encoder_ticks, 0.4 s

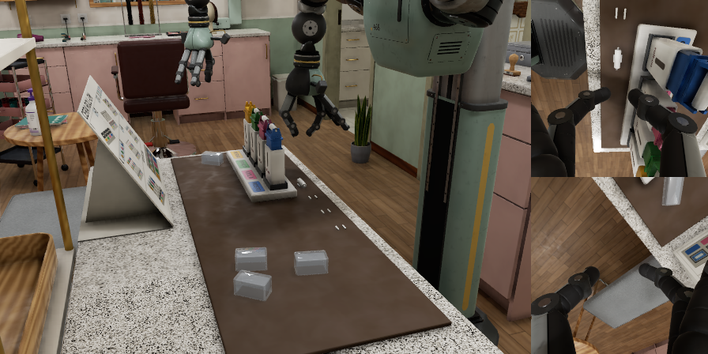R joints 124 41 -127 95 -74 24 85, 564 -298 980, 0 0 -100, 59 81 1, 45, tips 0 -32 145, 23 99 132, 0 30 147, -23 103 129. L joints 113 23 -111 131 -69 5 15, 386 79 910, 6 0 -100, 100 0 6, 19, tips 0 19 145, 23 -101 131, 0 -18 147, -23 -101 131. Torso joints 686. Base. Camera 757 1137 1231, -24 -90 -37, -96 26 -3
3462,2509,598,3126,1208,2320,3017,45,0,-32,145,23,99,132,0,30,147,-23,103,129,3335,2307,787,3534,1266,2108,2224,19,0,19,145,23,-101,131,0,-18,147,-23,-101,131,686,0,0,2048

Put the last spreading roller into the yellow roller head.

3461,2510,598,3128,1209,2318,3018,45,0,-33,145,23,104,128,0,30,147,-23,103,129,3231,2285,701,3500,1312,1969,2194,19,0,20,145,23,-103,129,0,-18,147,-23,-104,128,687,0,0,2048
